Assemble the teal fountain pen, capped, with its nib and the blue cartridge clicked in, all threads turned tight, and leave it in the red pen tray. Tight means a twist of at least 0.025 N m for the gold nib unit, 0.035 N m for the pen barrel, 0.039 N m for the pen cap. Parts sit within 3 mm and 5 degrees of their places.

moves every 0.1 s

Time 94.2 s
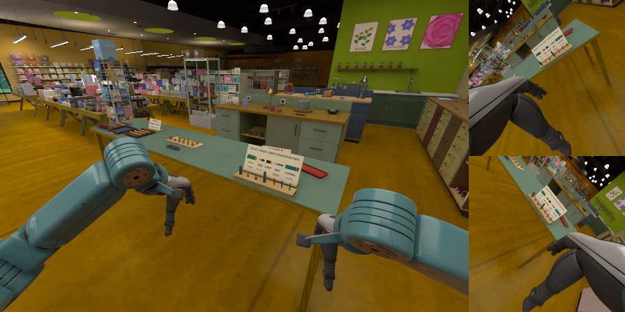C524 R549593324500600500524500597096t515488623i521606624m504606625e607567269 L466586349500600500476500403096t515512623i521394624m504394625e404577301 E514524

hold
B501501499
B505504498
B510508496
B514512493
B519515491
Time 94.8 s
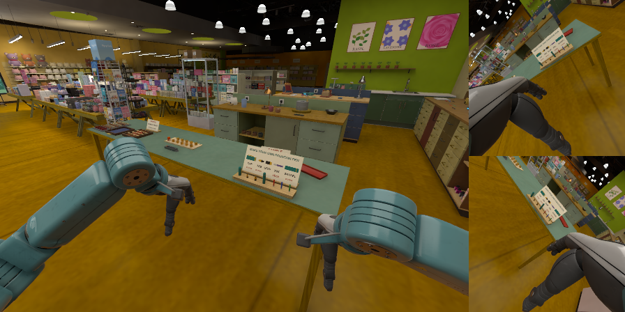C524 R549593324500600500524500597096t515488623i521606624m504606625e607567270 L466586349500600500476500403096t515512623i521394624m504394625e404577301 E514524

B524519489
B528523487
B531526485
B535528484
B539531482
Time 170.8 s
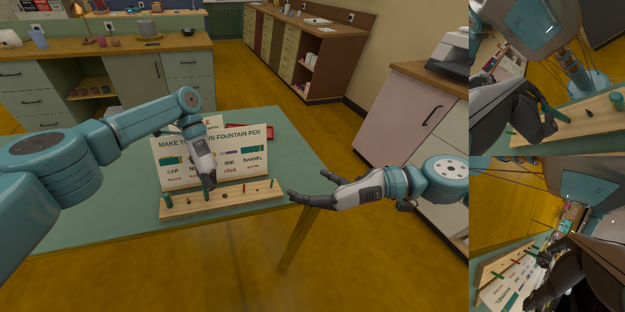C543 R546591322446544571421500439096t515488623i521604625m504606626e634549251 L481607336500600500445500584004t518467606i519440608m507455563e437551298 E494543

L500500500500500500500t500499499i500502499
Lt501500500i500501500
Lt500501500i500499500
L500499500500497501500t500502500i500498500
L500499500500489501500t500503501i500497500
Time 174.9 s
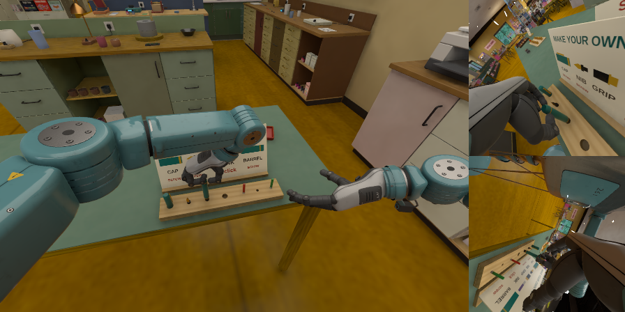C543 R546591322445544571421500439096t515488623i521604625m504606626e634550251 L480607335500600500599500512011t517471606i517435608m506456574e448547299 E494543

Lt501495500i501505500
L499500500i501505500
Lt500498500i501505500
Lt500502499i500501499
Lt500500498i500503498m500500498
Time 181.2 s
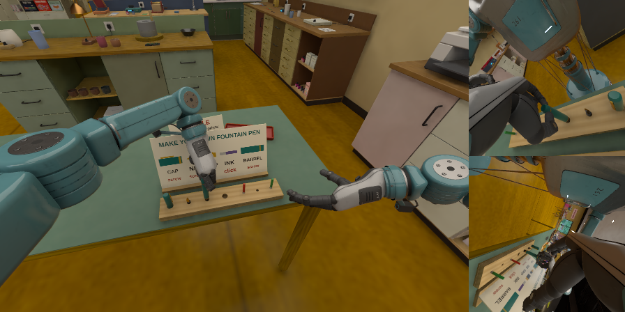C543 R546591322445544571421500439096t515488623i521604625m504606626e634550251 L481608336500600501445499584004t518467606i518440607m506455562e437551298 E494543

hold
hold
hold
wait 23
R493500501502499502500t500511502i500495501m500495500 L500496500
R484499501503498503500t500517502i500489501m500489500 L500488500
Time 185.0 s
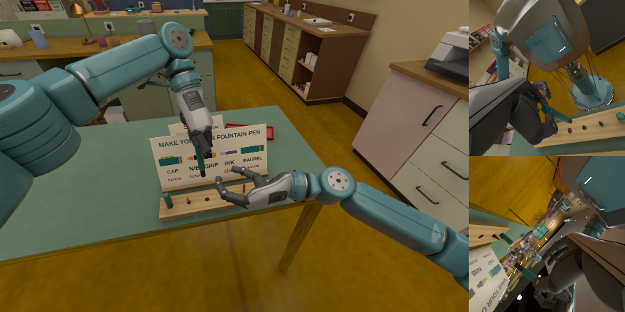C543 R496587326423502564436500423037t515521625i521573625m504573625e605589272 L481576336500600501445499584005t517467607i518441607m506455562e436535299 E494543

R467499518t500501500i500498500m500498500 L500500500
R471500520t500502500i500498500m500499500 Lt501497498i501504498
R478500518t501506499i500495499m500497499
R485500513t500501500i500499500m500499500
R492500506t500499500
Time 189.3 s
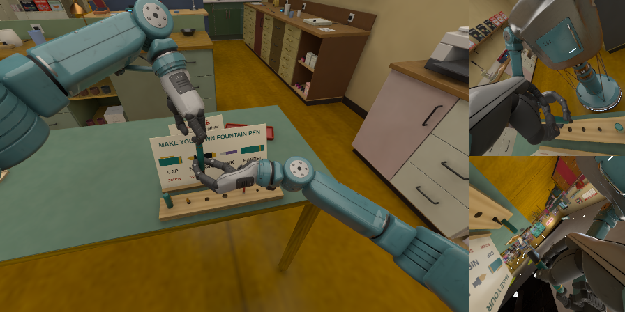C543 R482587335424500565436495424010t517536625i522562627m505560629e590594281 L477567335500600501430499571011t518472606i518435608m506456567e428531297 E494543

R506499496486503505500 L485500497500481499500m500500506e463500492
R507499496484503506500 L485500497500481499500m500500506e464500489
R507499496483503506500 L485500497500481500500
R508499496483503507500 L486501496500481500500m500500502
R508500496482504507500 L486502497500481499500m500500501
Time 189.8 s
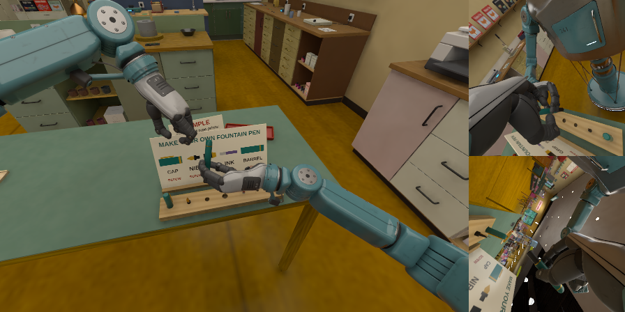C543 R486587333427511567434465434010t517536625i522562627m505560629e594595277 L469568334499600501409499542012t518472606i517434608m506456573e409531292 E494543

R508499497482504507500 L487503498499481499500
R507499497482503506500 L489504498499481500500
R508499496483503506500 L491506498500481500500
R508499496483504507500 L493507498500481500500e479498485
R507498497483504507500 L494510499500481500500
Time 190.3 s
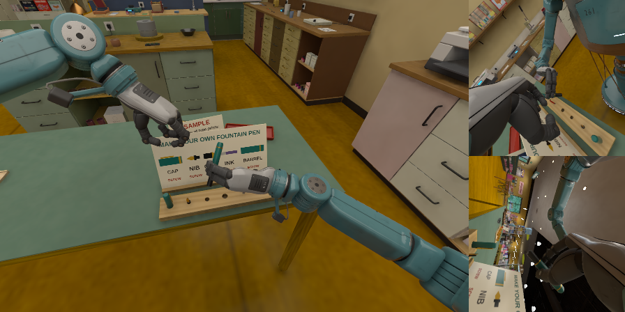C543 R490587331429525566436438454010t517536625i522562627m505560629e598596272 L464571333499600501400499508012t518472606i517434608m506456574e397532284 E494543

R508499497482503507500 L496511499500481500500
R508499497482503507500 L497513500500482499500
R507499497483504506500 L499514500500482499500
R506499497483504506500 L500515500500481500500
R505500498482503507500 L500515500500481500500
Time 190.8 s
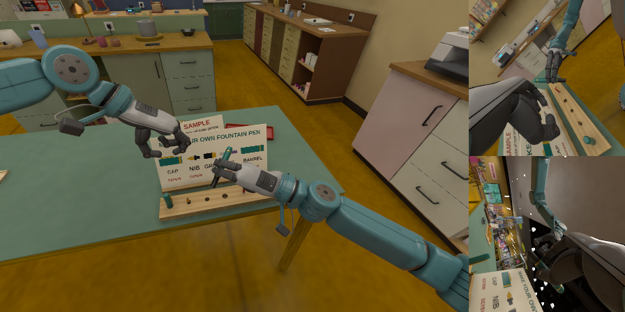C543 R494587330430537561442420482010t517536625i522562627m505560629e602595269 L463578333500600500404500473012t518472606i517434608m506456574e389533279 E494543

R505501499482503507500 L500514500500481500500e492497492
R505501499483504506500 L500515500500481500500e494494493
R504500499483504506500 L500515500500481500500
R503500499483503507500 L500515500500481500500
R502502500482503507500e506495503 L500516500500481499500
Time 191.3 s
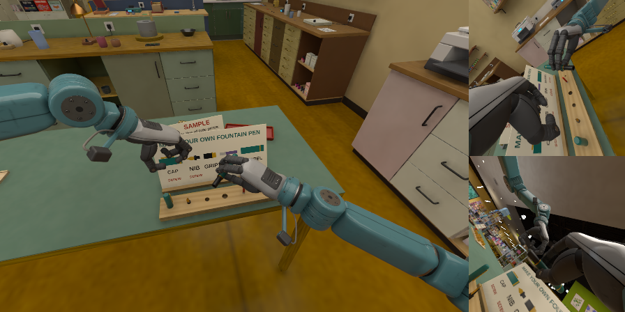C543 R496588329428547551453413513010t517536625i522562627m505560629e604594267 L463586333499600500419500442012t518472606i517434608m506456574e387532276 E494543

R502502500483504507500 L500515500500481499500
R502502500484504509500 L500515500500481500500
R501503500485504511500 L500515500500481500500
R500504501486504512500 L500515500500481500500
R499505501487503513500 L499515500500480500500
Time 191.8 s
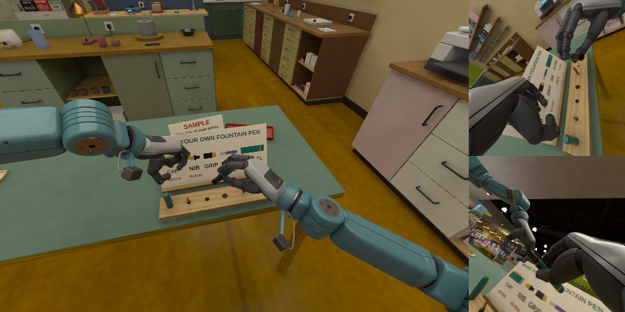C543 R496589329422546543471413541010t517536625i522562627m505560629e603596264 L463594333500600500444500417012t518472606i517434608m506456574e387533276 E494543

R498506502487503513500 L500515500500480500500
R497506502487504513500 L501516500500481500500
R495506503486504513500 L500515501500481500500e509507509
R494507503486504513500 L500515500500481500500e509507509
R494507503487504513500 L501515500500481500500e510509510
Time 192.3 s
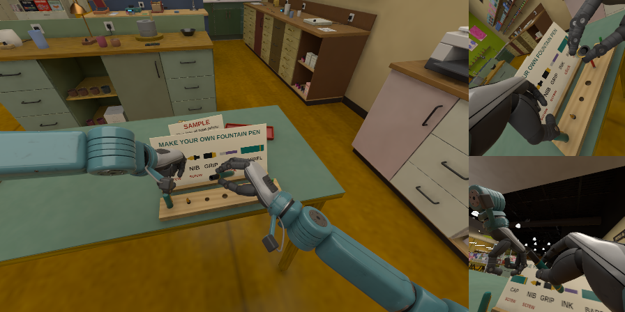C543 R494592330415536538495422563010t517536625i522562627m505560629e593607255 L463602333500600500476500403012t518472606i517434608m506456574e390537280 E494543

R493507503487504513500 L501515500500482500500e511510510
R492508504486504513500e479511488 L502514501500487500500e510509508
R492507503486504512500 L503515501500492500500e508509507
R493508503487504512500 L504518501500496500500e508511506
R492508503487504513500 L506520501e509512506
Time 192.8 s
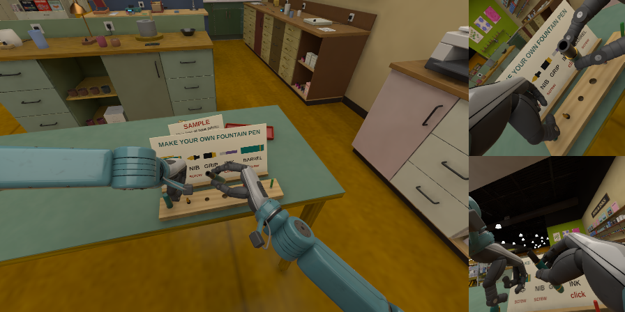C543 R490596331410524537517442580010t517536625i522562627m505560629e581613247 L464611333500600500494500400012t518472606i517434608m506456574e395542284 E494543

R492508503486504513500 L507519501
R492508504486504513500 L506516501
R492507504487504513500e480504492 L503509501
R492507503487504513500e484503495 L501503500
R492507503487504513500e485502496
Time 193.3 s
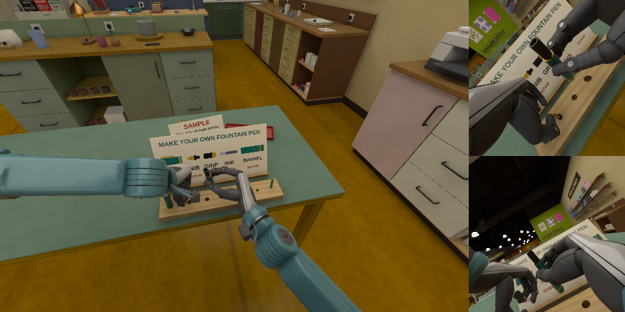C543 R485599333408511539534470589010t517536625i522562627m505560629e570616242 L466616334500600500494500400012t518472606i517434608m506456574e398546286 E494543

R492508503486504513500e486502498
R493508502487503512500e488501498
R494508502488503511500e489501498
R495510502491503508500e490500498
R496512502494502505500e491501496
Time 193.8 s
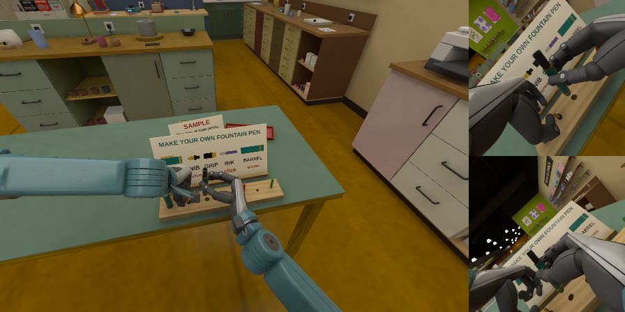C543 R482604335410501543543496590010t517536625i522562627m505560629e563617240 L466616333500600500494500400012t518472606i517434608m506456574e398546286 E494543

R497515501e490501493
R499515500499500501500
R500510500
R500504500
hold
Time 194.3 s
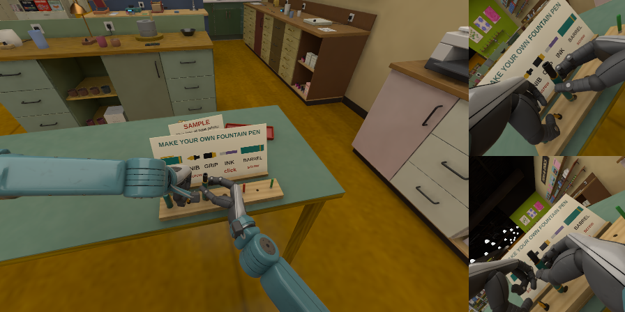C543 R481609335410501543543498590010t517536625i522562627m505560629e559617237 L466616333500600500494500400012t518472606i517434608m506456574e398546286 E494543

hold
R500499500501500498500 L500505500
R500499500501500495500 L500510500t500498499i500502499
R500500500502500493500 L500515500t500499500i500501500
R500500500502500492500 L500516500t500498500i500502500
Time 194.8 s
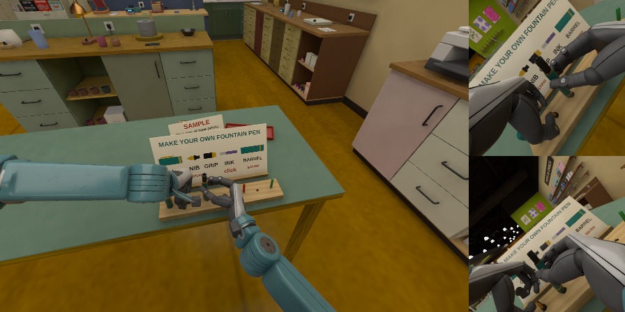C543 R481609335410506543543493590010t517536625i522562627m505560629e562617239 L466621333500600500494500400010t518471606i518435608m506456574e398549286 E494543

R500501500501500494500 L500516500t500496499i501504499m500500497
R500502500501500497500 L500513500t500500501i500501500m500500501
R500503500 L500509500i500499500m500500501
R500504500 L500505500t500502501
L500503500
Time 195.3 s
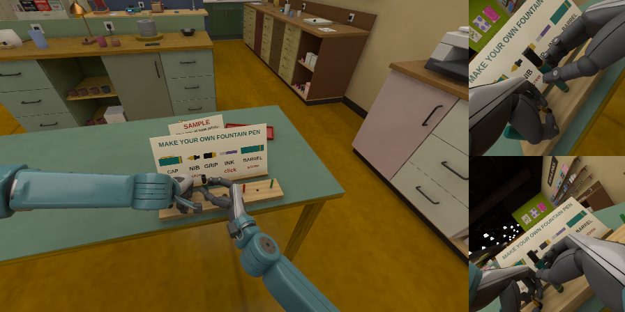C543 R481610335410510543542490590010t517536625i522562627m505560629e563617241 L466626334500600500494500400010t518470607i518435608m506456574e399553286 E494543

hold
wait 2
Lt500495500i500505500
hold
hold
Li501505500
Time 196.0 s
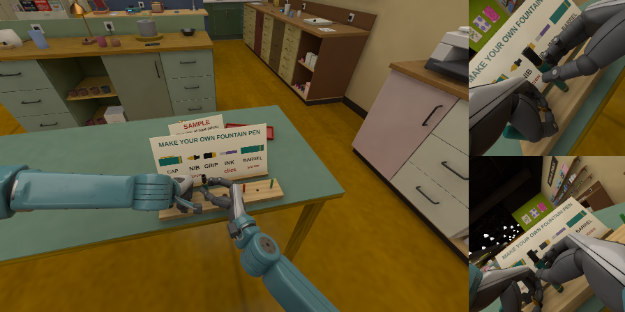C543 R481610335410510543542490590010t517536625i522562627m505560629e563617241 L466627333500600500494500400004t518466607i518439608m506456574e399553286 E494543

Lt500499500i501505500
Lt500499500i501505500
Lt500502499i500500499
Lt500499498i500501498m500500499
Lt500498498i500502498m500500497
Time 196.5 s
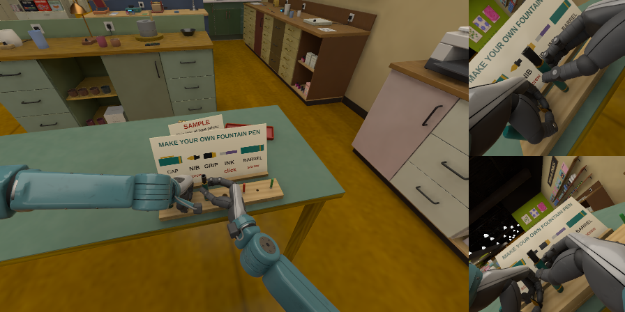C543 R481610335410510543542490590010t517536625i522562627m505560629e563617241 L466626333500600500494500400002t518467606i519443607m506456574e399553286 E494543

Lt500497499
L500496500m500500497e500495501
L500490500t501497499i501503499m500500497e499491501
L500481500m500500497e498487500
L500471500m500500497e496482499
